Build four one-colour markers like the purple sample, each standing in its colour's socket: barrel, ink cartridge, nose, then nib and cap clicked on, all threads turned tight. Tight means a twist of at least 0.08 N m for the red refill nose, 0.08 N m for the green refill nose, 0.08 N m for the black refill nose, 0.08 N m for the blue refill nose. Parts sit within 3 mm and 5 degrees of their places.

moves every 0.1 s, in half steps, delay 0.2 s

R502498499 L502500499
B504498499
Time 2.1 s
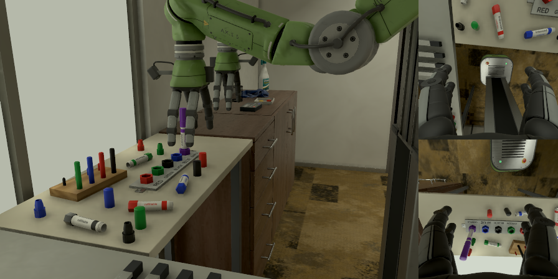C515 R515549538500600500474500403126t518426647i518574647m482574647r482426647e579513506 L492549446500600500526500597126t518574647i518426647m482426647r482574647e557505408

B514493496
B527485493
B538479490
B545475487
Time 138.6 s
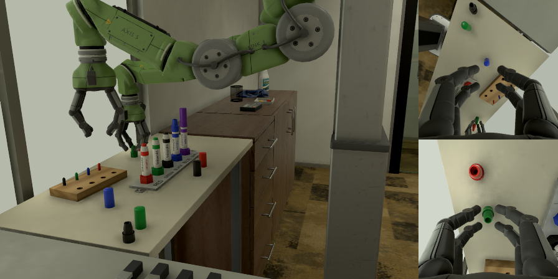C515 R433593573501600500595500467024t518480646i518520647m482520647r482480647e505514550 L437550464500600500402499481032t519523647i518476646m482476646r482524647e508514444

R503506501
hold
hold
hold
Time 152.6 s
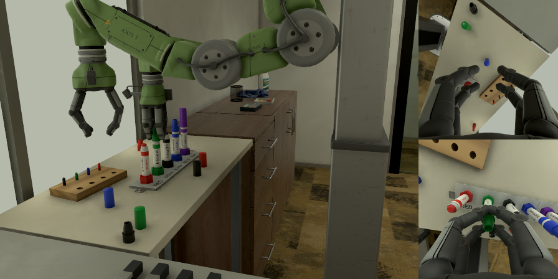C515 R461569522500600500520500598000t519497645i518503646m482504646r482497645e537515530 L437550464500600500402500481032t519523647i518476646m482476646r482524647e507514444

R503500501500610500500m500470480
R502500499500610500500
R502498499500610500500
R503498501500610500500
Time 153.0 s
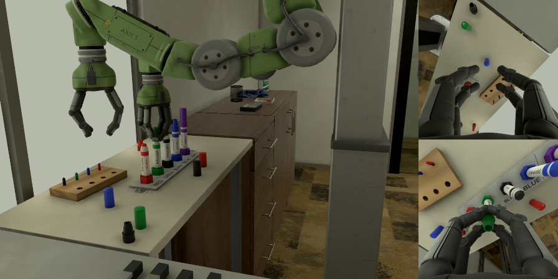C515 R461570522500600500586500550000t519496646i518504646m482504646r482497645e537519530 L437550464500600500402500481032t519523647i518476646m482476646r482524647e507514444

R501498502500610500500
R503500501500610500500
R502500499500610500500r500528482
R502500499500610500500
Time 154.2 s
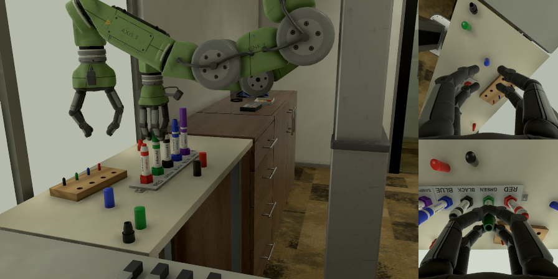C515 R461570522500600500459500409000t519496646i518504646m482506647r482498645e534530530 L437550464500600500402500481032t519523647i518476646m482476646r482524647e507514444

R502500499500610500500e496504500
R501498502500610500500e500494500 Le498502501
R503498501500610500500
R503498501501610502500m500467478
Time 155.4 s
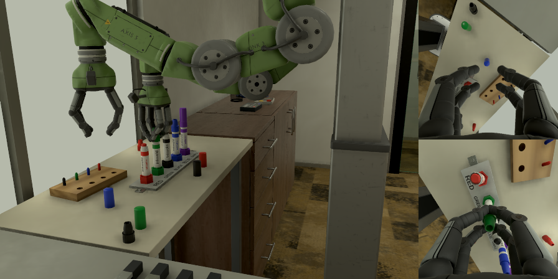C515 R461570522500600500418500557000t519497645i518504646m482507648r482500644e533533530 L437550464500600500402500481032t519523647i518476646m482476646r482524647e507514444

Rt499517490i500473483m500469480r500522486
Rt499507496i500486492m500483490r500508495
Rt499494500i500503499m500500497r500492501
Rt500489501i500510500m500505498r500486503
Ri500511501
Ri500511502m500508501r500489503
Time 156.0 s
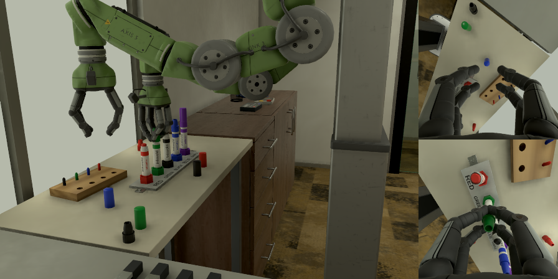C515 R461570522500600500418500557000t518494645i518503644m482506646r482497644e533533530 L437550464500600500402500481032t519523647i518476646m482476646r482524647e507514444

Ri500507502m500505501r500496501
Ri500505501
R502498499500474500500i500502501m500501501
R502498499500430500500i500498500m500499500
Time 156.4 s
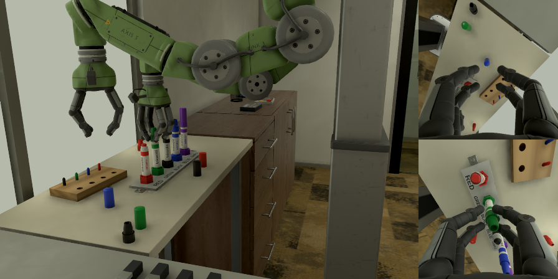C515 R461570522500600500418500557014t519486646i518516647m482515647r482485647e533533530 L437550464500600500402500481032t519523647i518476646m482476646r482524647e507514444

R503498501500400500500
R501498502501392502500
R503498501501390502500
R502498499500390500500m500499500
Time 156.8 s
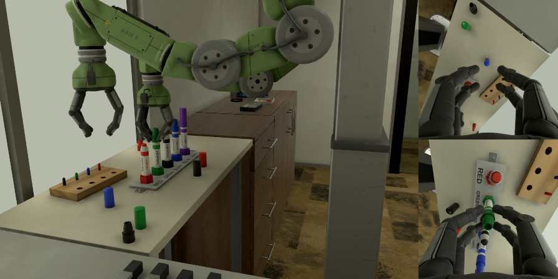C515 R461570522500600500400500505013t519486646i518515647m482515647r482485647e534531530 L437550464500600500402500481032t519523647i518476646m482476646r482524647e507514444

R502500499500390500500
R503500501500392500500
R503498501500390500500
R503498501502390499500
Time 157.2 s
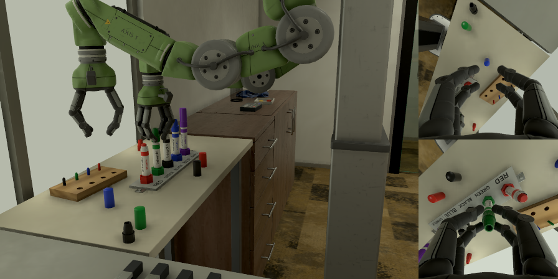C515 R461570522500600500430500429013t519486646i518514647m482514647r482485647e535528530 L437550464500600500402500481032t519523647i518476646m482476646r482524647e507514444

R502500499501390502500
R502500499500390500500
R503498501500392500500
R503498501500390500500
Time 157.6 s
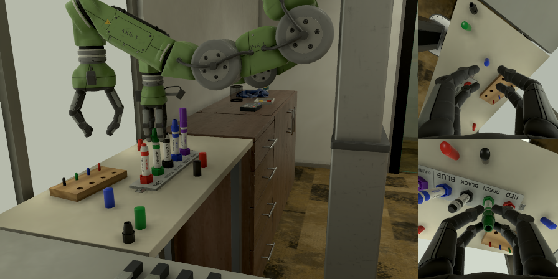C515 R461570522500600500506500400013t519486646i518514647m482514647r482485647e536524530 L437550464500600500402500481032t519523647i518476646m482476646r482524647e507514444

R503500501501390502500
R502500499501390502500
R502498499500390500500
R502498499500390500500e498494501
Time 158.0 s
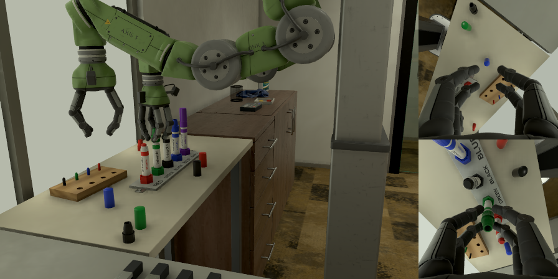C515 R461570522500600500578500438013t519486646i518514647m482514647r482485647e537521530 L437550464500600500402500481032t519523647i518476646m482476646r482524647e507514444

R503500501500390500500
R503498501501390502500e500502500
R501498502501390502500
R503498501500390500500e497498499
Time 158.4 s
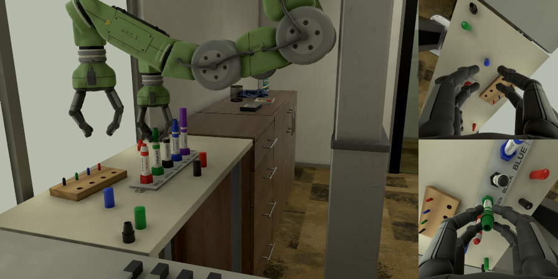C515 R461570522500600500599500517013t519486646i518514647m482514647r482485647e537518530 L437550464500600500402500481032t519523647i518476646m482476646r482524647e507514444

R502498499500390500500e497502499
R502500499500390500500
R503498501500390500500
R503498501500390500500
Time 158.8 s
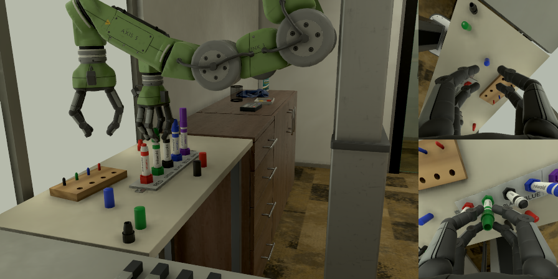C515 R461570522500600500553500585013t519486646i518514647m482514647r482485647e537519530 L437550464500600500402500481032t519523647i518476646m482476646r482524647e507514444

R503500501501416502500
R502500499501460502500
hold
hold
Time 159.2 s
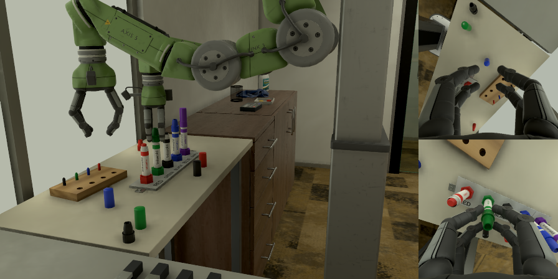C515 R461570522500600500487500599013t519486646i518514647m482514647r482485647e537515530 L437550464500600500402500481032t519523647i518476646m482476646r482524647e507514444

hold
Rt500504500i500495500m500494500r500505500
R503498501
Rt500504501i500494500m500494500r500505500
Rt500504501i500494500m500494500r500506500
Rt500505500i500494500r500506500
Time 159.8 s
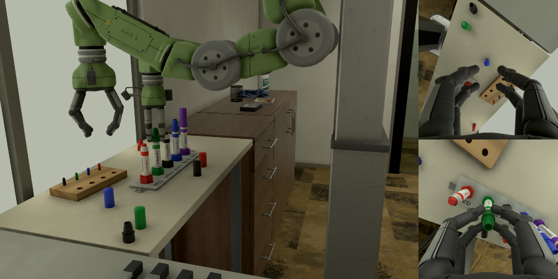C515 R461570522500600500486500599007t519489646i518511647m482510647r482489647e538515530 L437550464500600500402500481032t519523647i518476646m482476646r482524647e507514444

Rt500502499i500497499m500497499r500502499
Rt500511495i500485493m500485493r500514493
Rt500519490i500474485m500473484r500526485
Rt500523487i500468480m500467479r500532480
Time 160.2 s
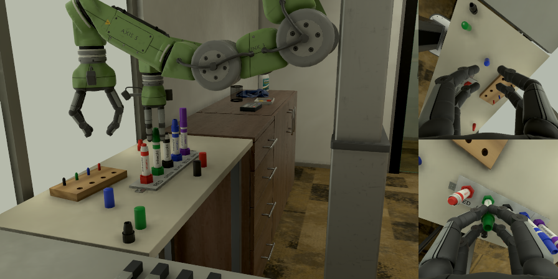C515 R461570522500600500486500599000t519492647i518506647m482507648r482493647e538515530 L437550464500600500402500481032t519523647i518476646m482476646r482524647e507514444

Ri500469480
Re497506499
hold
R503498501500524500500
